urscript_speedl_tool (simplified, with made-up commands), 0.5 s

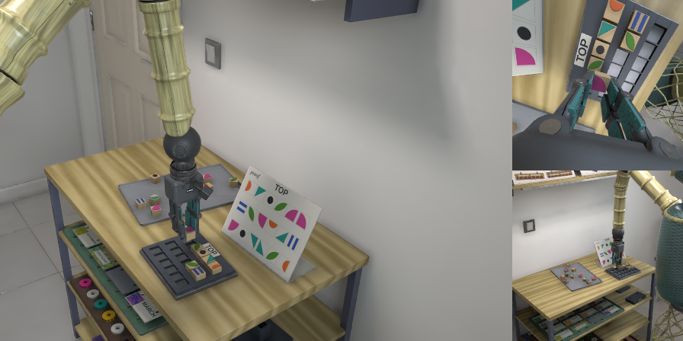R -146 738 1062, 1 100 1, -80 1 -60, 25. Base. Camera 825, 2 47 88, 100 -4 0

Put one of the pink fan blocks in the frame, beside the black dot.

speedl(in_tool([0.081, 0.052, 0.025, 0.00, -0.01, 0.08]), a=5)
rq_move(221)
set_base([0.000, 0.000, 0.000])
